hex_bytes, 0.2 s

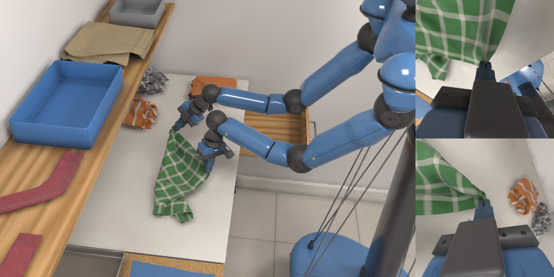R -105 1216 1627, -61 79 8, -61 -53 58, 2. L 22 1243 1414, -12 99 2, 84 9 53, 2. Base. Camera 2083, 1 62 79, 100 -2 0

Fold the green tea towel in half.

8368327297F783B9ABFFF7E47CF70B87D847882FFF800800800
